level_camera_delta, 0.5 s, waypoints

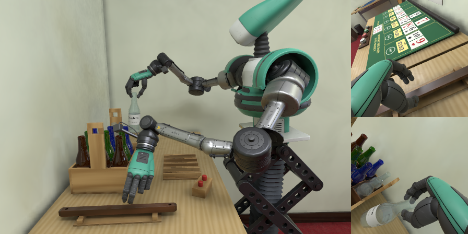R -200 134 1119, -30 94 15, -90 -23 -36, 20, tips 15 29 124, 24 64 125, 5 64 125, -10 42 56, -22 42 51. L -144 377 631, -27 96 -2, -7 0 100, 34, tips 15 -23 124, 24 -71 125, 6 -71 125, -10 -40 66, -22 -39 59. Base. Camera 1238, 0 21 98, 100 1 0

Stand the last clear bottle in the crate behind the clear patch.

R493490409501490498485t501524491i498488496m501488495r500500500l500500500 L500500500500500500501t500500500i500500500m500500500r500500500l500500500 B500500500
